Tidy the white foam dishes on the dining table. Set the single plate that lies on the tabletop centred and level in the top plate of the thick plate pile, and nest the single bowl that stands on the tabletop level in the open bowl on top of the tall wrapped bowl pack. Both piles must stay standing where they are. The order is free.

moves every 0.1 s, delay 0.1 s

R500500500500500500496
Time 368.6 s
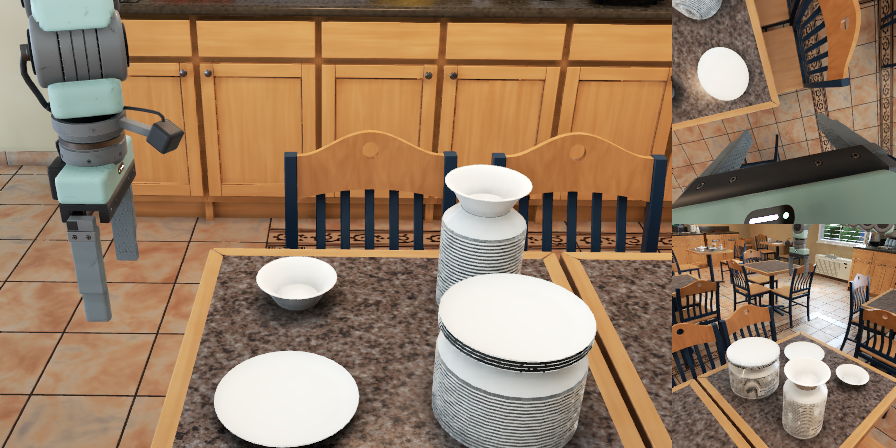C528 R439620429500600500499500400110e422540481

R503503502500502498500
R507507505499505494489
R508509506499506493500
R505507505499505495500
R503504503500503497500
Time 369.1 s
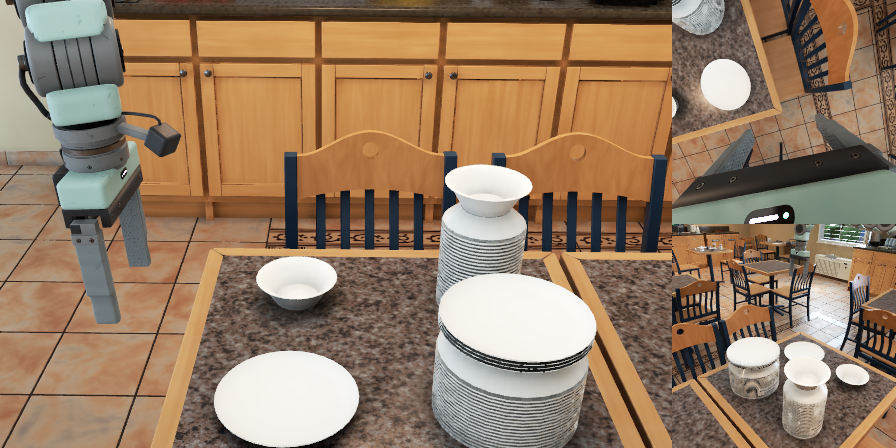C528 R441623431508600499492499400099e420541484

R503504500500504497500
R502504497499506496500
R503504501499504496500
R505501501499502497500
R505500499498502497500
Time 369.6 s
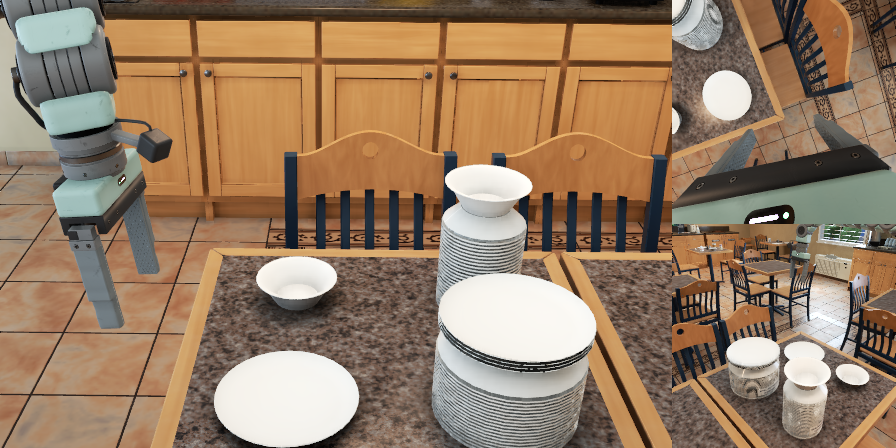C528 R443625431513599497485499401099e418541485

R504504503499502497492e493480494
R506511510500504495500
R507516512499508491500e493500493
R507520513498511488500e491508492
R505526515496513485485e486511489
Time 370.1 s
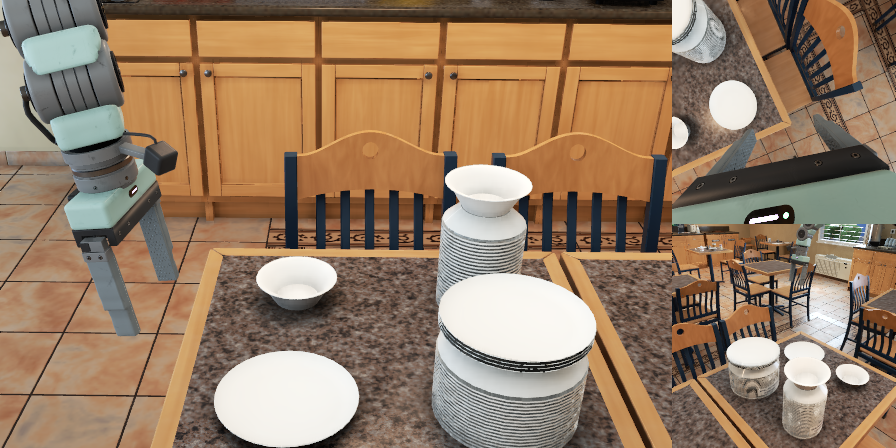C528 R447630433519598499477504403093e416535482

R505528518495515482482e481511487
R501532521495517482500e475515485
R497533523496518482488e468518484
R495533524497518483500e448526480
R493534523499517485488e473517492
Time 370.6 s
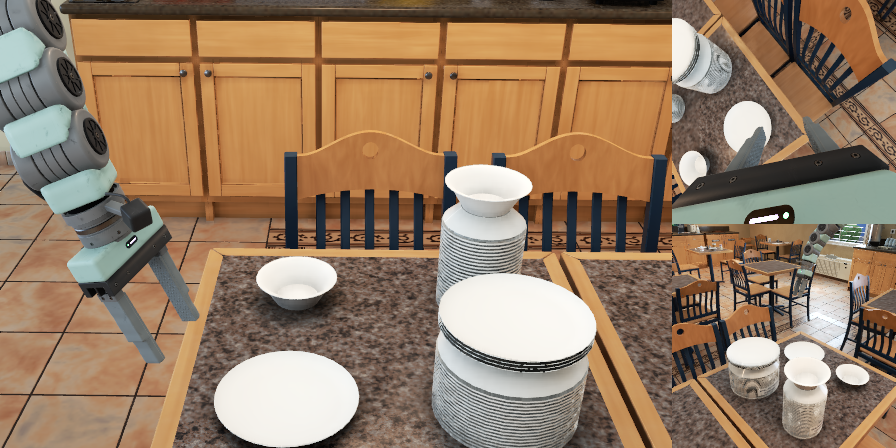C528 R450648441540591498456517412061e405537474

R493537524503516487500e483537503
R493538523506515487489e490542511
R490540522508515488500e489547511
R491539523509514490489e489547511
R493535523510513490500e490545511
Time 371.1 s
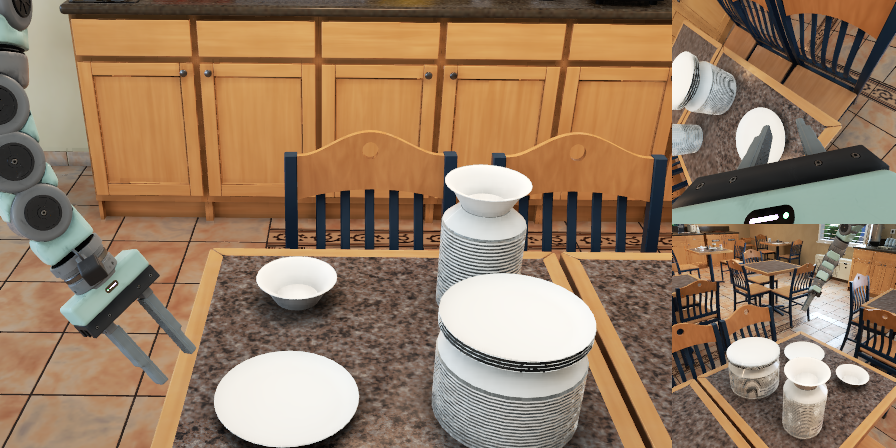C528 R447670455559580494439540431033e396559479

R493533524511513490494e490546512
R493531525511513490500e491546514
R494528526511513490500e493546517
R495526527511513490500e495546522
R495524527510513490500e498548528
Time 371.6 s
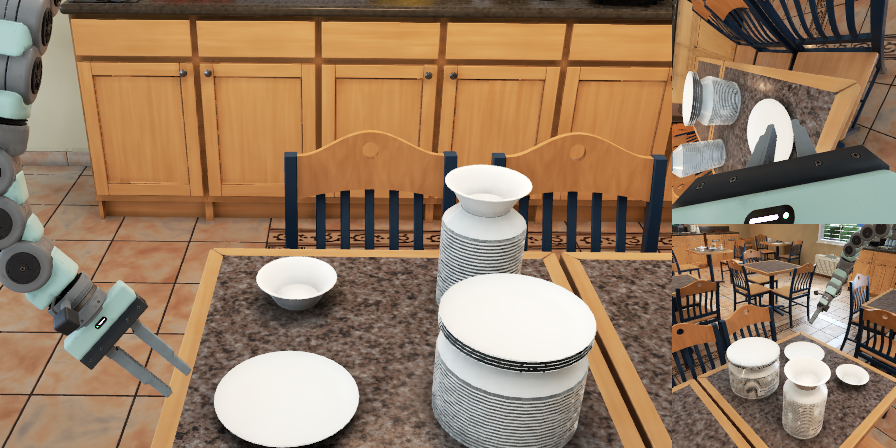C528 R444685467571571495436561454027e394577486

R497521528509513490500e502552540
R498519528509514490500
R499517529509515490500
R501518530509517489500e493559552
R497519534509517490500e487557557
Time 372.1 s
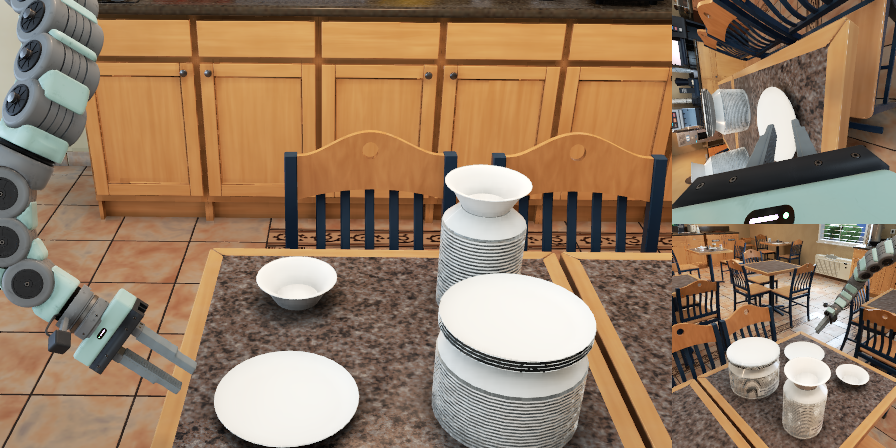C528 R444695482582556489443580484027e395606516

R501512531508517491500e492540550
R503509532508515492500e499525523
R507505525508515492500e502517503
R505504521506511495500e499513496
R503504516505508497500e497511496
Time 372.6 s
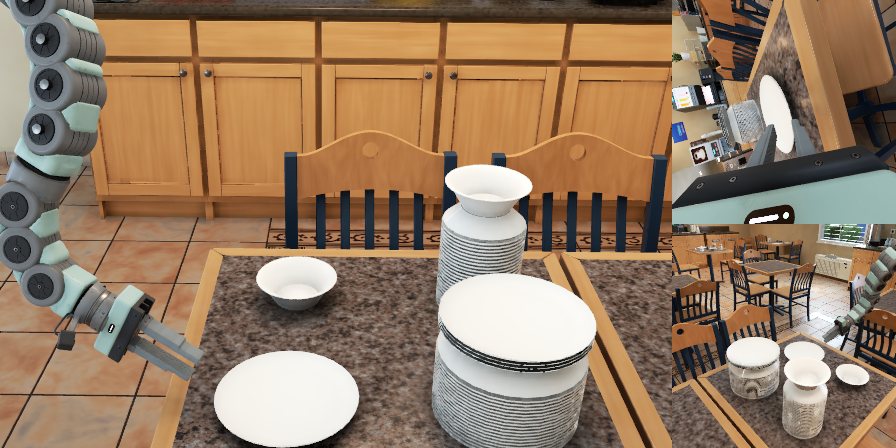C528 R445700496586544474456589509027e395615528

R502502511504505498500e497510497
R501501507e497510498
Re498508499
Re499508500
Re499508500
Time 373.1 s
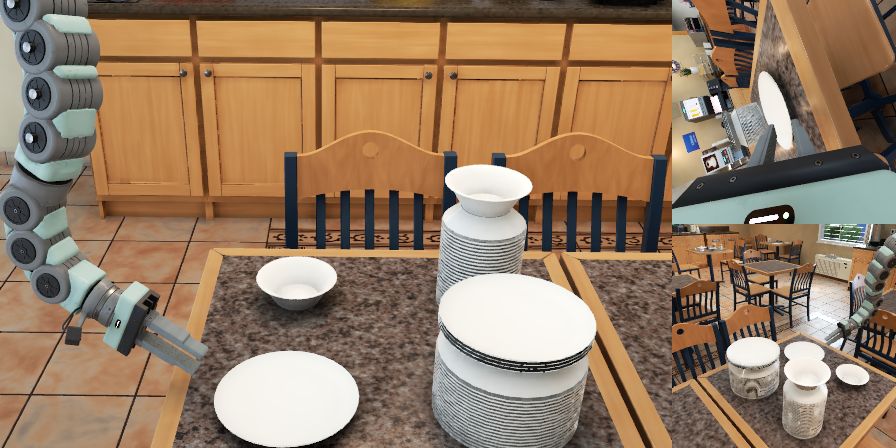C528 R446701499586543472459590513027e394616526

Re499508500
R500499500500501501500e499508501
Re499508501
Re499508501
Re499507502
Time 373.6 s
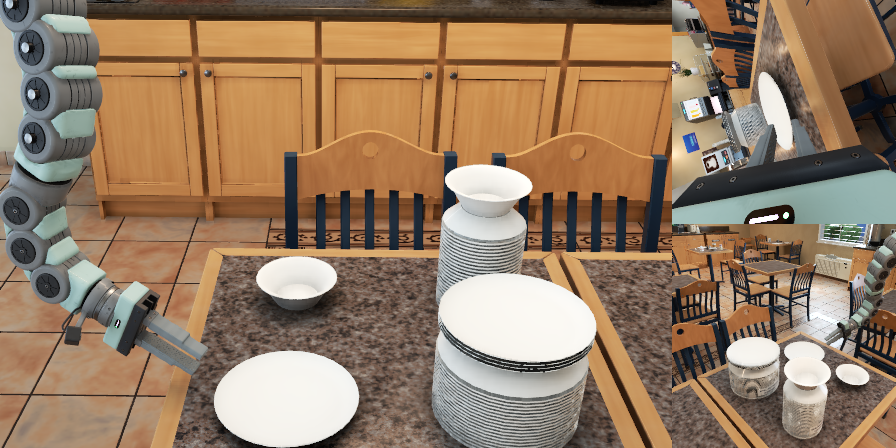C528 R446701499586543471459590514027e394615526

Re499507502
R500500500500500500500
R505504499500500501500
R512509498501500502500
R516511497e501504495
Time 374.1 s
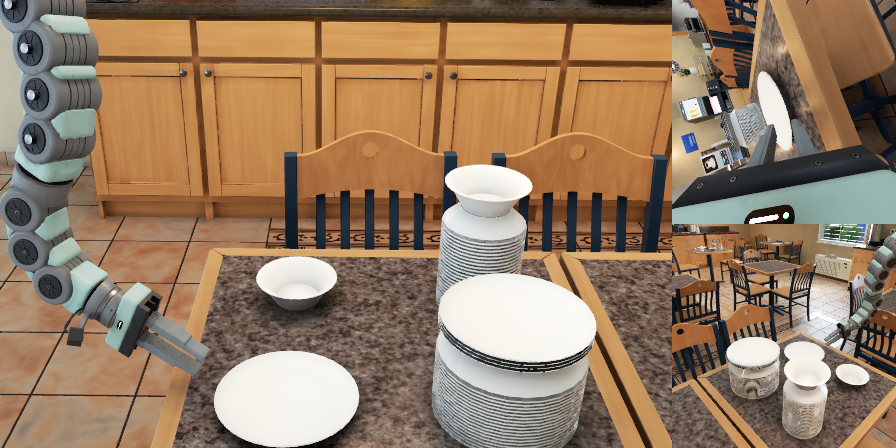C528 R448703499585544472458590514027e394616526

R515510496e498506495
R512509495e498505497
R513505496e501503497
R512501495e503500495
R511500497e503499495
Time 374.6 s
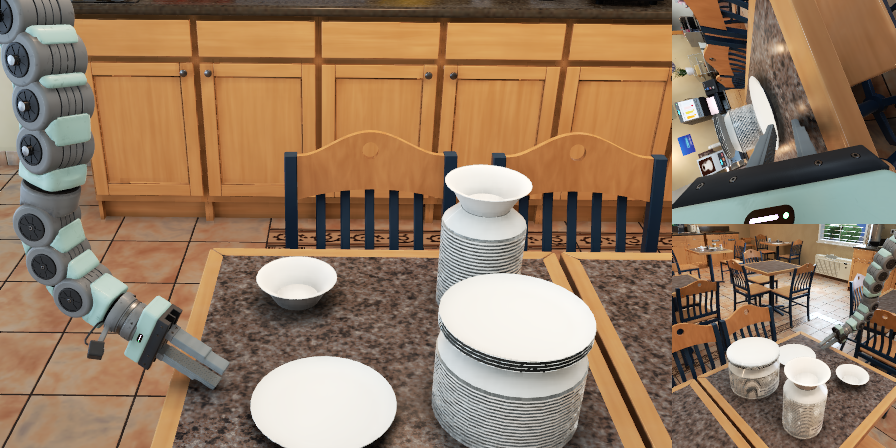C528 R455707496585545471458590514027e394619524

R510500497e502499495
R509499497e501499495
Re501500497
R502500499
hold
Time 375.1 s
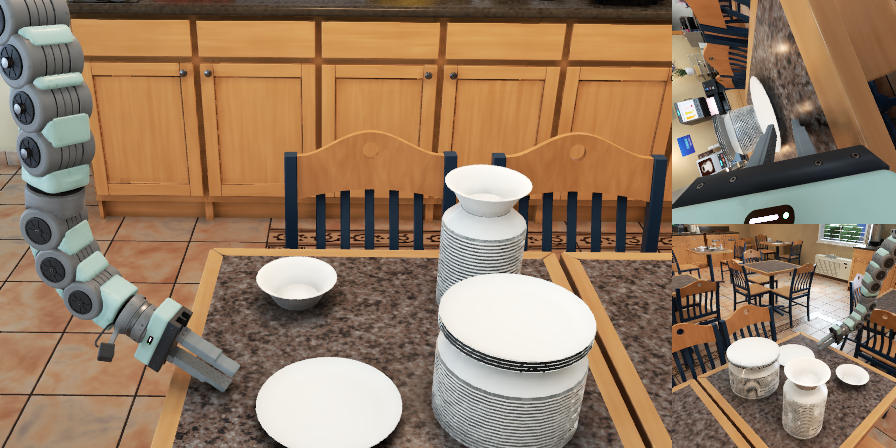C528 R458706495585545471458590514027e394618523

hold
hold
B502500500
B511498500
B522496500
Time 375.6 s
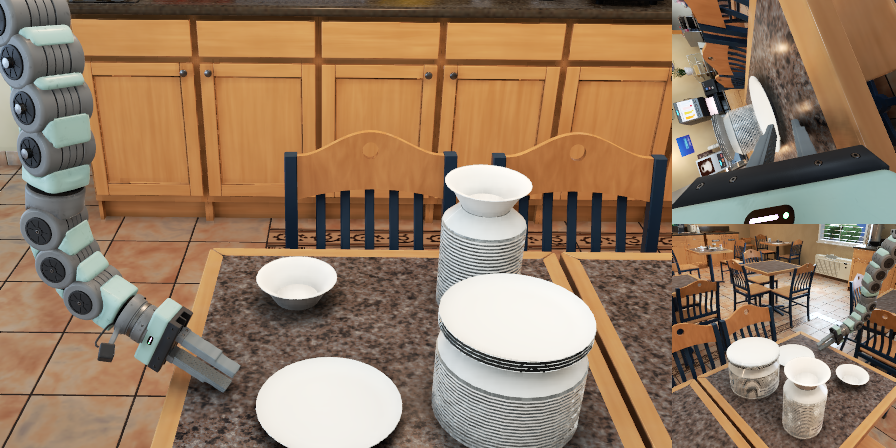C528 R459707495585545472457589514027e396618522

B526495500
B519496500
hold
hold
hold
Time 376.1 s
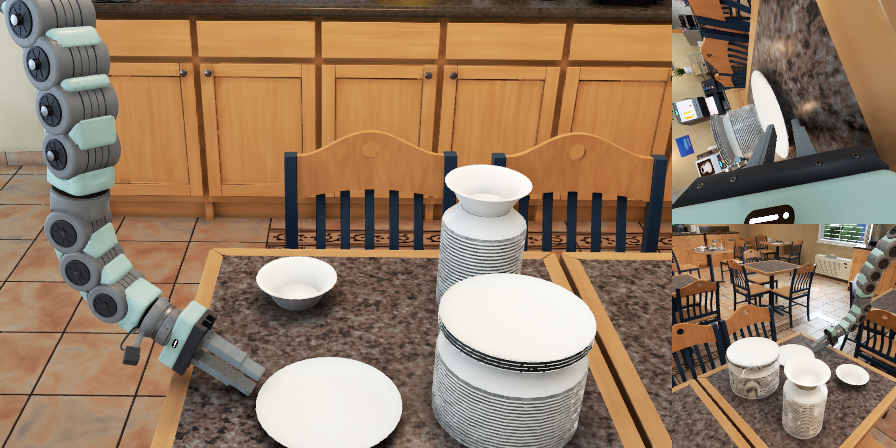C528 R468707493585545472458589514027e404619521

hold
hold
hold
R508500498
R515500496500500499500e499503497
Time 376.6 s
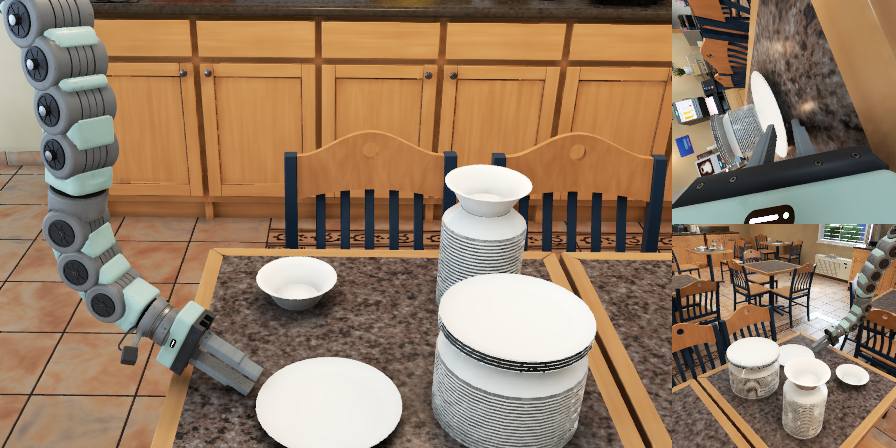C528 R469707493585545472458589514027e404619521

R515500496e497503495
R512499495e498502496
R514499495e498503499
R509500497e497503499
hold
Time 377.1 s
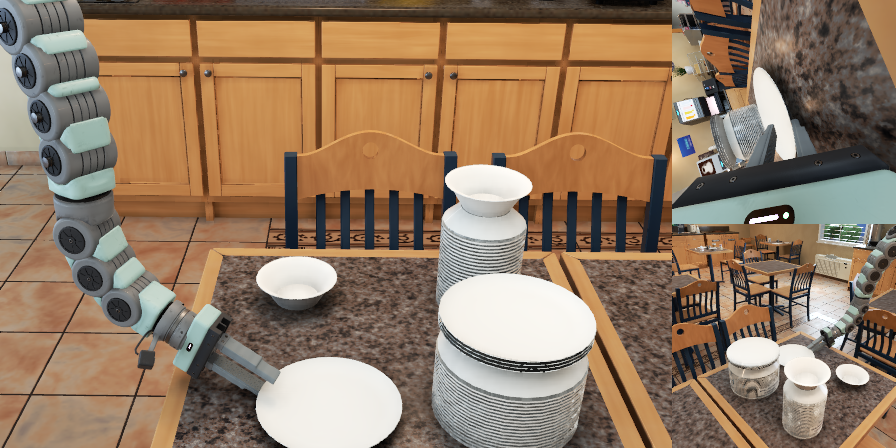C528 R475707492585544472458590514027e403620519

R500500499
hold
hold
R500500500499500500473
hold
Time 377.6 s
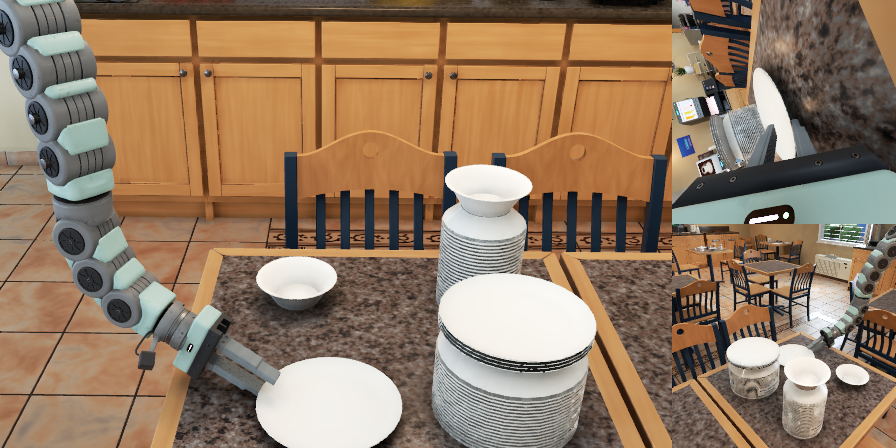C528 R475707491585544472459590514027e403620519

R500500501
hold
hold
hold
hold
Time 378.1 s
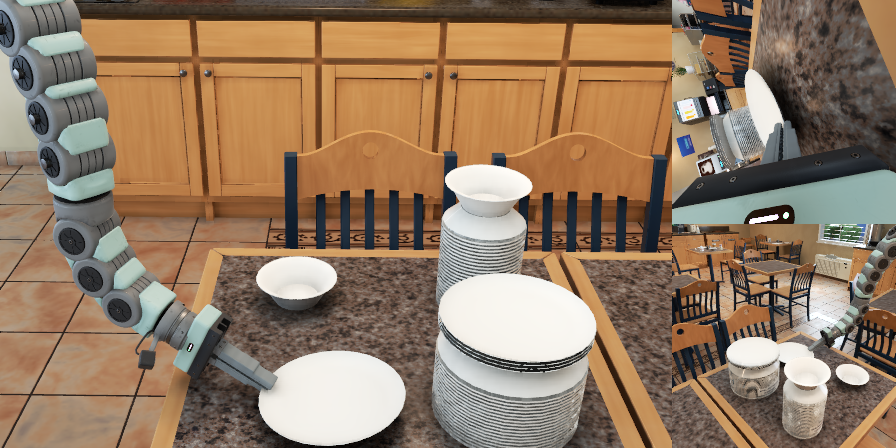C528 R475707491585544471458590514002e403620519

hold
hold
Re496500495
hold
Re492501493
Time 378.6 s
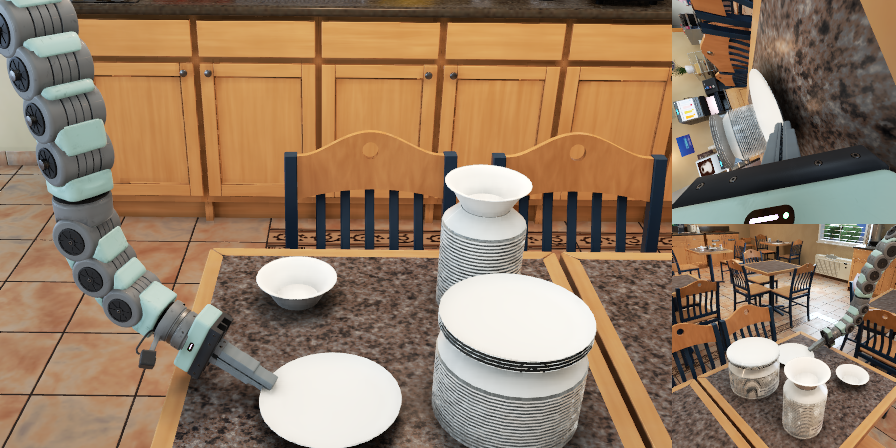C528 R475707491585544471459590514001e402620518

Re490501493
Re489502494
Re490502495
Re490502497
Re490502498
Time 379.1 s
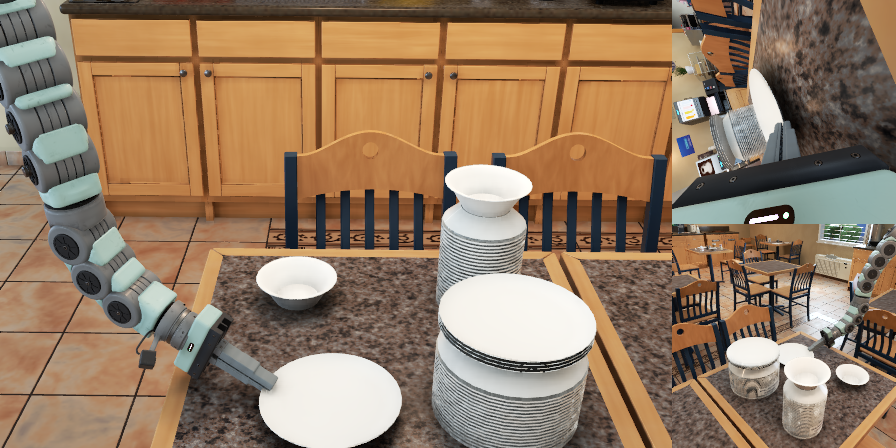C528 R475707491585544471458590514001e397621516

Re490503500
Re489503501
Re490503502
Re491503503
Re491504504
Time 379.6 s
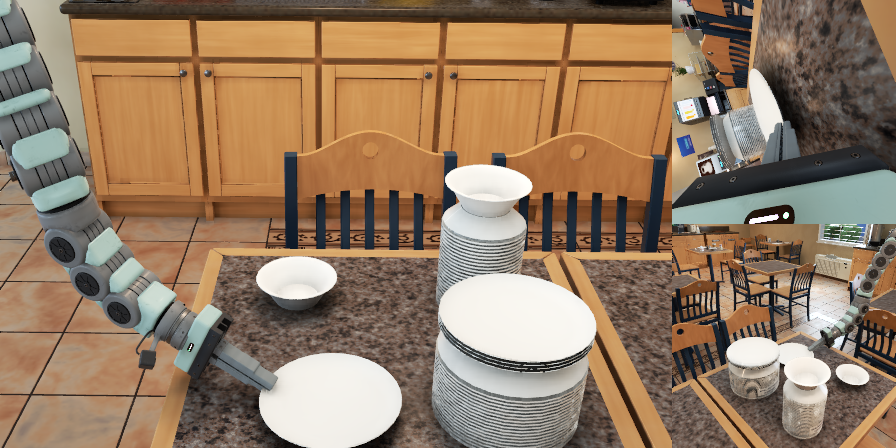C528 R475707491585544471459590513001e391623517

Re491504506
Re492504507
Re494504507
Re495504508
Re495504510
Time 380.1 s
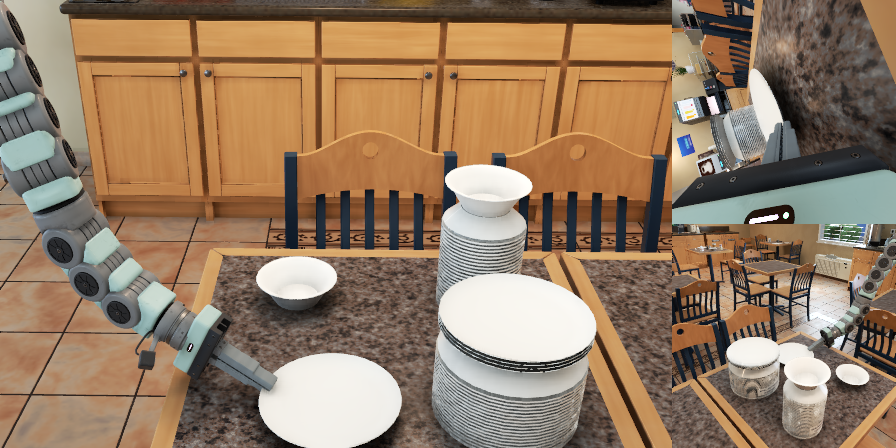C528 R475707491585544471459590513001e388625520

R500500500e496504510
Re497503510
Re499504512
Re500504514
Re500504514
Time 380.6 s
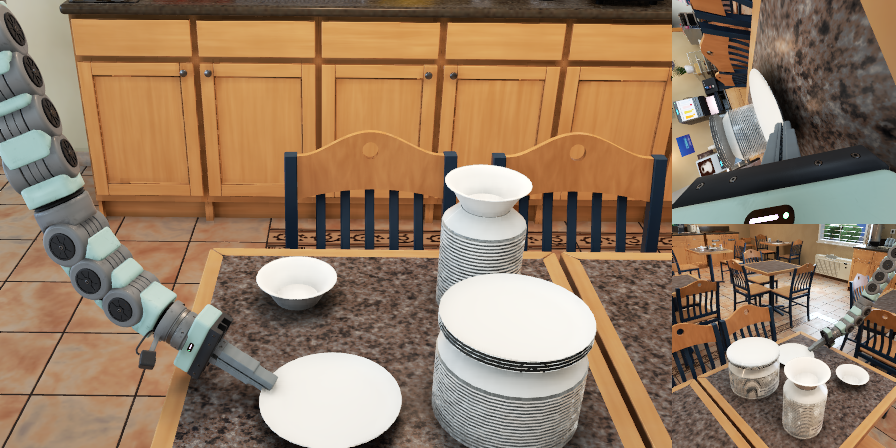C528 R475707492585544472458590514001e386627525

Re500504513
Re501504513
hold
Re500503511
R500494500
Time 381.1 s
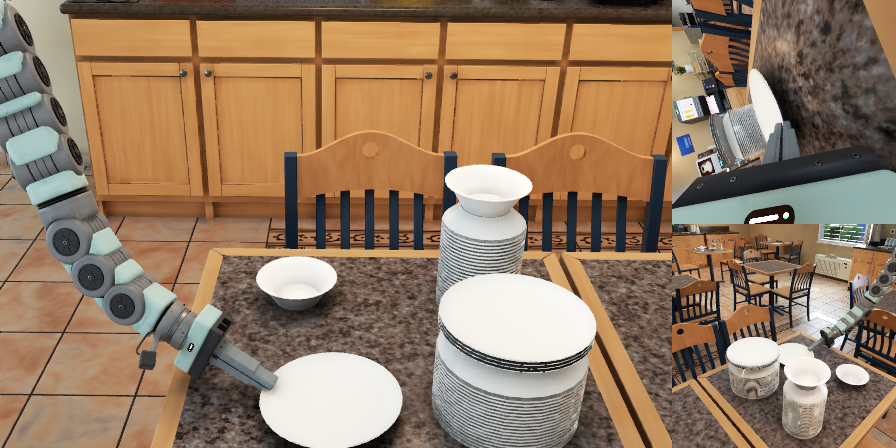C528 R475707491585544472458590514001e387629531

R502485501
R499482499
R500478501500501500500
R502471500500501501500e492498526
R503467501500501502500
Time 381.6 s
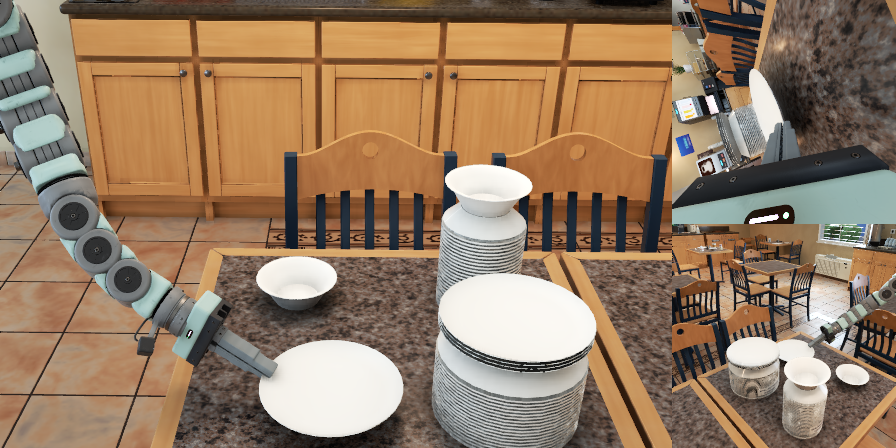C528 R475697492585546473456589515001e383629544

R504462500500501501500
R506456502500500501500
R507453502500501502500
R508449501500501502500e513482521
R507448501501500502500
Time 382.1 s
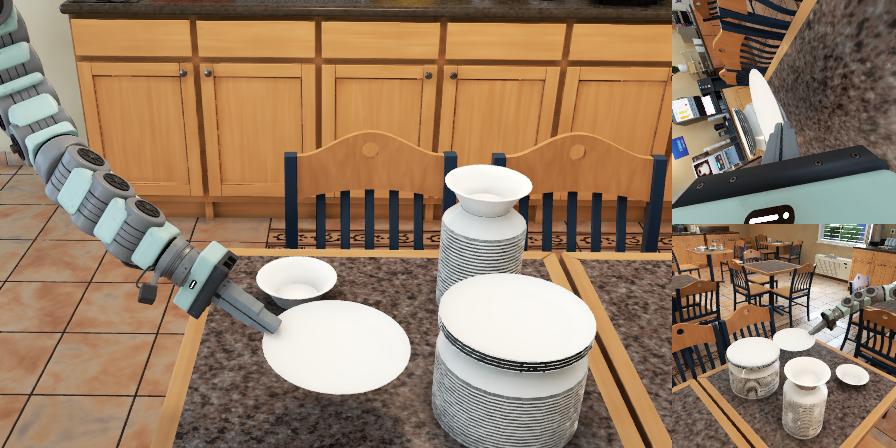C528 R477677492582551473452586515001e380625550

R510447499501500502500
R514448499501500503500
R525459502502500503500
R539472502
R550485503
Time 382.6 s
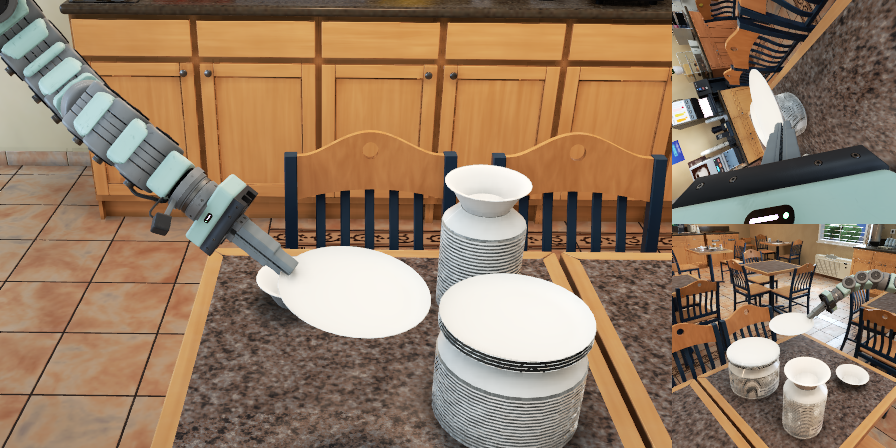C528 R486653492578556473447583518001e394612558

R554495504500499500500
R555501505
R556501504
R555501504
R554501503
